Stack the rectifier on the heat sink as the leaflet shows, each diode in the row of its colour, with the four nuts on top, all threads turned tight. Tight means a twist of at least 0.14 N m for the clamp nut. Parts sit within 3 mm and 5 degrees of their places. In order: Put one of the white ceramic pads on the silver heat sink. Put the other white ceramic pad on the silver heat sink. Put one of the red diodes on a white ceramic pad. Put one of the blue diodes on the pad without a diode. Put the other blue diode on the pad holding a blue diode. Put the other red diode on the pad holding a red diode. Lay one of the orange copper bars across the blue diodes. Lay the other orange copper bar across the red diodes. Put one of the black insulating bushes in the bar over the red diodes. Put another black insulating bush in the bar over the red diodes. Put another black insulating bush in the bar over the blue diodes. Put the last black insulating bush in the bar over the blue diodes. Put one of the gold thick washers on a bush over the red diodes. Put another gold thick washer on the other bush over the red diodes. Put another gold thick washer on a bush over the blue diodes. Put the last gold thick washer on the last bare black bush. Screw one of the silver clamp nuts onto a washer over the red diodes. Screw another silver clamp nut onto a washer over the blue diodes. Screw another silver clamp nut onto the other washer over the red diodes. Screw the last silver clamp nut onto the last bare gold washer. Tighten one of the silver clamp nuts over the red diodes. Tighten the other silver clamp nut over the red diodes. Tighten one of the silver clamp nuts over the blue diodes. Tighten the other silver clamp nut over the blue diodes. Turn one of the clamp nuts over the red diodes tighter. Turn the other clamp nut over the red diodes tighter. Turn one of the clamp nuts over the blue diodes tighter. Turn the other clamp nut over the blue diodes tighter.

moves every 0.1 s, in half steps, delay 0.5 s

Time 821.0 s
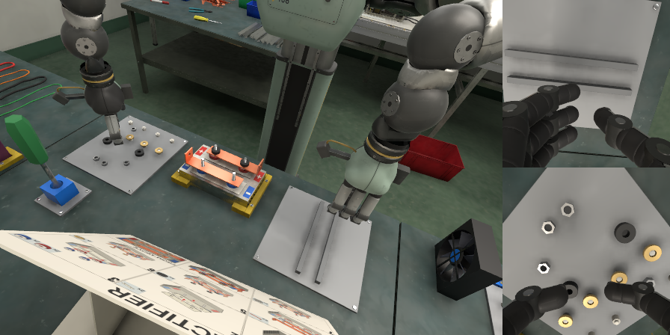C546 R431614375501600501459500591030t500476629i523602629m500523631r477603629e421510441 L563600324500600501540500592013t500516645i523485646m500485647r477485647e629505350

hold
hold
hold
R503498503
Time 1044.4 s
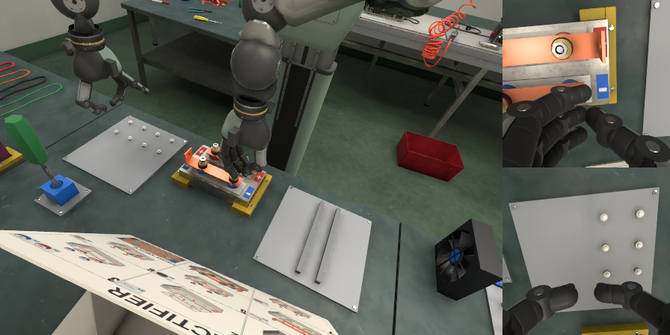C546 R428598380499600499545501589013t500484629i523602629m500514630r477601630e419499450 L511602344502600500575499434000t500508645i523495646m500494647r477496646e577494353

L503498501500616500500
L503500501500614500500e500500500
L503498501498612501500
L504498500498612501500e501496502
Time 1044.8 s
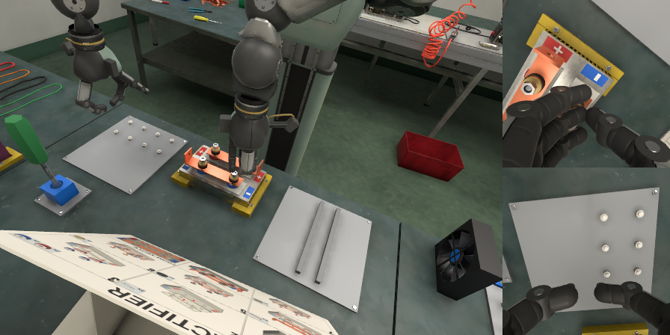C546 R428598380499600499545501589013t500484629i523602629m500514630r477601630e419499449 L512602344501600499509499400000t500508645i523495646m500494647r477496646e575489355

L503498501500614500500
L503500501500614500500e500502500
L502498499498614501500e503506497
L504498500500612500500e499502498
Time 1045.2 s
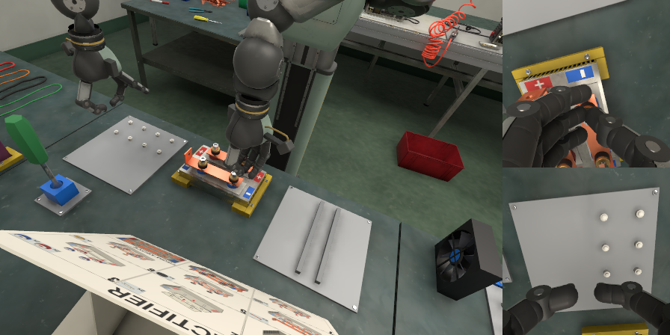C546 R428598380499600499545501589013t500484629i523602629m500514630r477601630e419499449 L512602344500600499423499437000t500508645i523495646m500494647r477496646e575488356

L503498501500610500500e494496502
L502498499500610500500e496502500
L502498499500612500500t500501499i500497500m500499499r500497500e499506498
L503498501500598500500t500506500i500492501m500494500r500492501
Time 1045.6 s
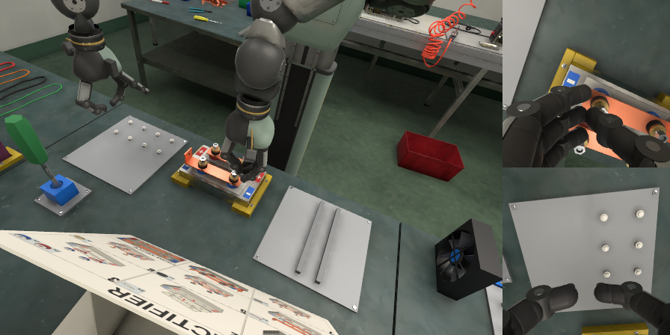C546 R428598380499600499545501589013t500484629i523602629m500514630r477601630e419499449 L512602344499600499402499519000t500508645i523495646m500494647r477496646e575486357

L503498501500554500500t500508500i500490501m500492499r500490501
L501498502499518503500
hold
L504498500500500500500
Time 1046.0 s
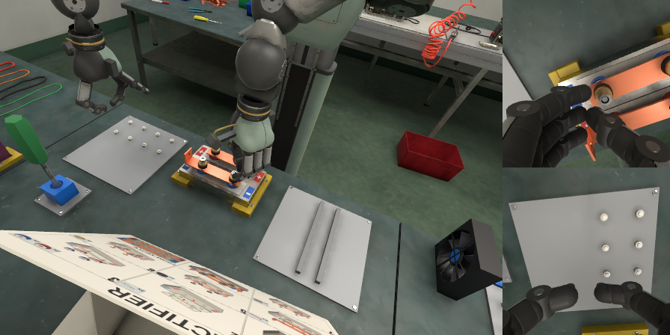C546 R428598380499600499545501589013t500484629i523602629m500514630r477601630e419499449 L512601344499600501449499586000t500508645i523495646m500494647r477495646e575486357

hold
hold
L502500504500450500500e514536477
L502500506500402500500
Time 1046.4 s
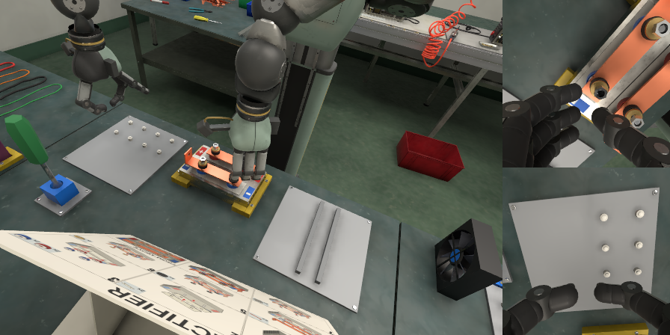C546 R428598380499600499545501589013t500484629i523602629m500514630r477601630e419499449 L512601344499600501483499598011t500515645i523486647m500487646r477486647e575485358

L507500506500386500500
L507500510500384500500
L504500515500386500500
L503500518500386500500
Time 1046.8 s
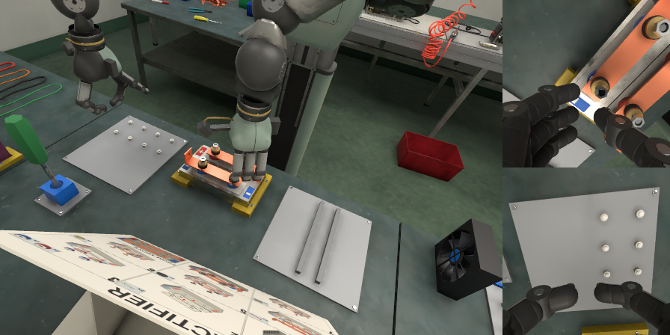C546 R428598380499600499545501589013t500484629i523602629m500514630r477601630e419499449 L512601344499600501478499597013t500516645i523485647m500485646r477485647e575485358

L503500518500384500500
L503500518501384502500e503522492
L504500520501386502500e497512497
L504500520502388499500e492518497
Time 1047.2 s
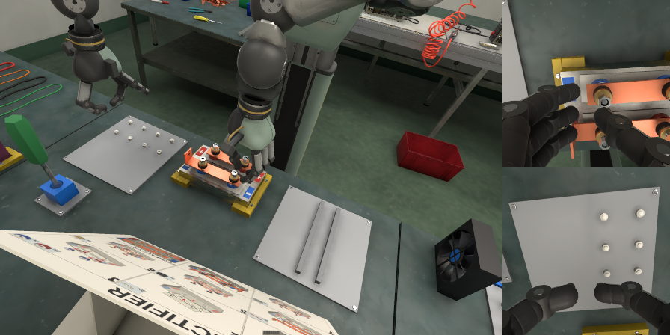C546 R428598380499600499545501589013t500484629i523602629m500514630r477601630e419499449 L512602345499600500417499555013t500516645i523485647m500485646r477485647e579493352

L502500521502388499500e493526494
L502500521500386500500e497530493
L504500520500386500500e498524494
L504502520500388500500e495514498
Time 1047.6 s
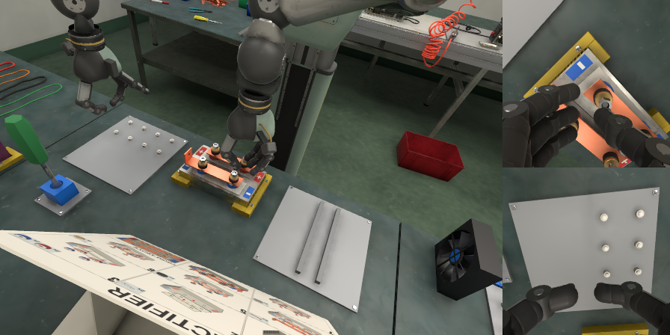C546 R428598380499600499545501589013t500484629i523602629m500514630r477601630e419499450 L512602349499600498408499462013t500516645i523485647m500485646r477485647e581499350

L504500520500390500500e491494504
L504500520500392500500e493496503
L503498516500390500500e494496502
L503500516501386502500e496500502
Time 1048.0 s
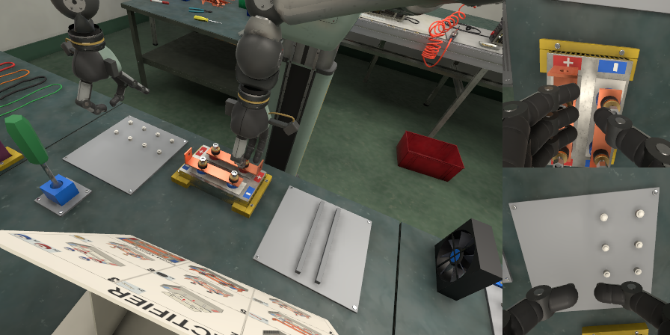C546 R428598380499600499545501589013t500484629i523602629m500514630r477601630e419499449 L512602353501600499469499405013t500516645i523485647m500485646r477485647e581503348

L504500514501386502500e497492503
L502500510503384501500e498502501
L503498507502386499500e498498501
L504500505500386500500e501506497
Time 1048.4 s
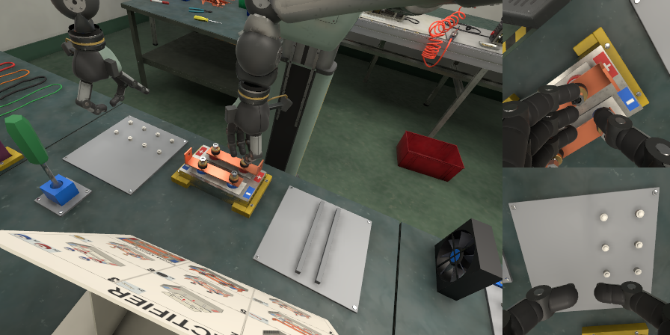C546 R428598380499600499545501589013t500484629i523602629m500514630r477601630e419499449 L513602357502600499550498413013t500516645i523485647m500485646r477485647e580504349

L502498504500386500500e503508497
L503498503500386500500e502502499
L504498498500412500500
L504498500500444500500
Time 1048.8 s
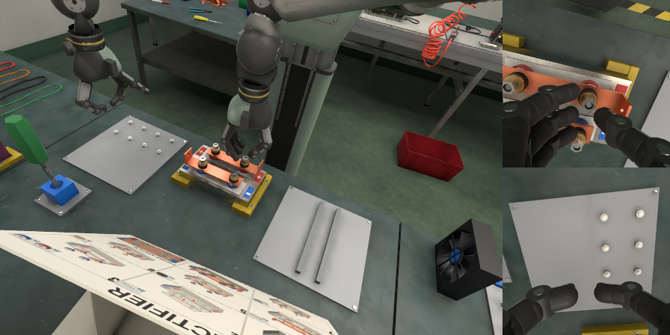C546 R428598380499600499545501589013t500484629i523602629m500514630r477601630e419499449 L513603360501600501599499483013t500516645i523485647m500485646r477485647e580503349

L504498500500464500500e501508497
L503498501501470502500
L501500502501472502500
L502500504500472500500e501536493
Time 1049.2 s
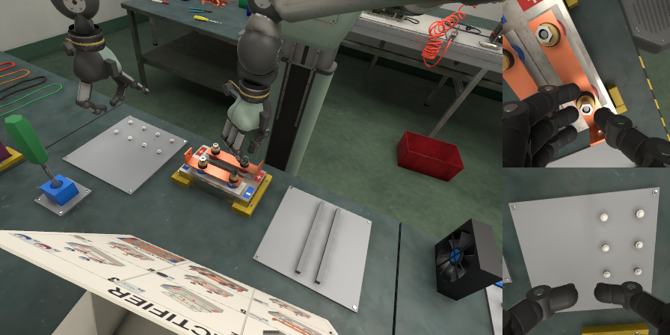C546 R428598380499600499545501589013t500484629i523602629m500514630r477601630e419499449 L513603360501600501584499555013t500516645i523485647m500485646r477485647e580503349

L503498501500472500500e507584486
L504500498500482500500e508578488
hold
L503498501
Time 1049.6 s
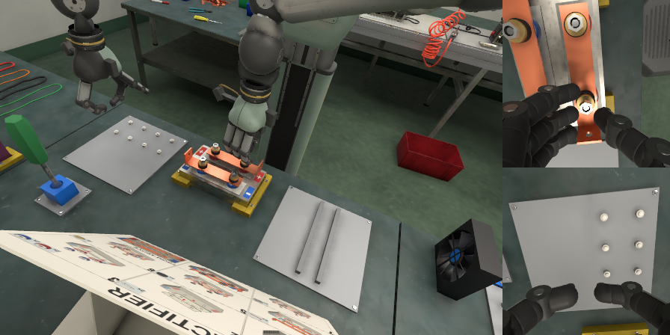C546 R428598380499600499545501589013t500484629i523602629m500514630r477601630e419499449 L513603360500600502558499582013t500516645i523485647m500485646r477485647e582505348

hold
L503498501
L503500501500500500500
hold
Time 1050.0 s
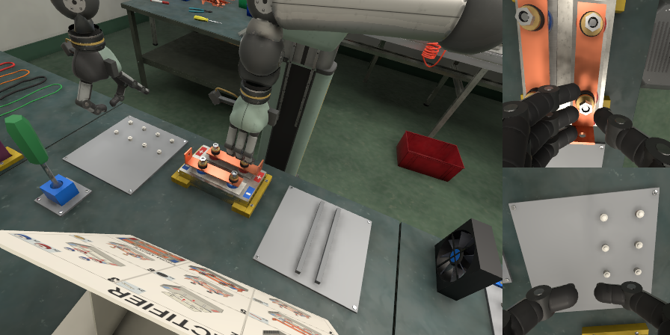C546 R428598380499600499545501589013t500484629i523602629m500514630r477601630e419499450 L513603360499600502544498590013t500516645i523485647m500485646r477485647e584517346

L503504501
L504512500
L505518502
L505520502e496502502
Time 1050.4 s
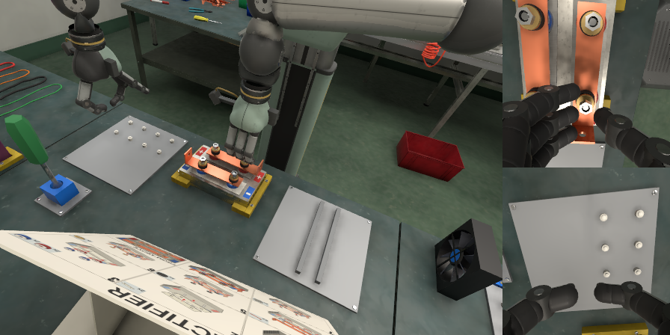C546 R428598380499600499545501589013t500484629i523602629m500514630r477601630e419499450 L513603360500600502544499590013t500516645i523485647m500485646r477485647e584518346

L503516501t500497500i500504500m500502500r500504500e494494502
L503506501t500496500i500506500m500504500r500506500e494492502
L503500501
Lt500501500i500506500m500499500r500506500
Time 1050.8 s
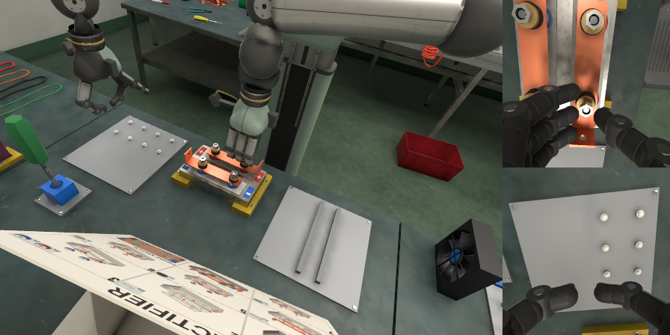C546 R428598380499600499545501589013t500484629i523602629m500514630r477601630e419499449 L513605360500600502544499590013t500516645i523485647m500485646r477485647e583519346

Li500506500r500506500
Lt500497499i500501499m500502499r500501499
Lt500493497i500501498m500505499r500501498
Lt500489496i500502498m500507498r500502498
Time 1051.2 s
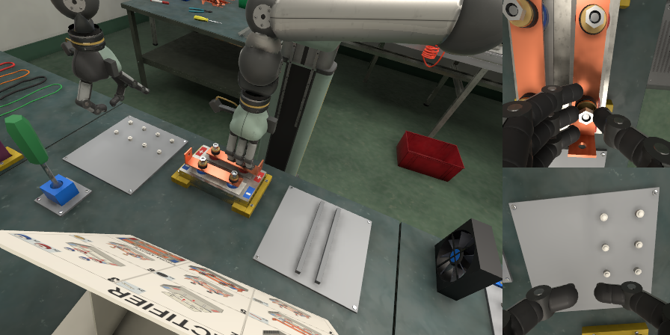C546 R428598380499600499545501589013t500484629i523602629m500514630r477601630e419500450 L513607360500600502544499590011t500515645i523489647m500486647r477489647e583518346

L503498501500502500500t500489496i500503498r500503498
L503498501500506500500m500507498
L502500499500514500500e494486502
L502500499500552500500
L500500500500594500500
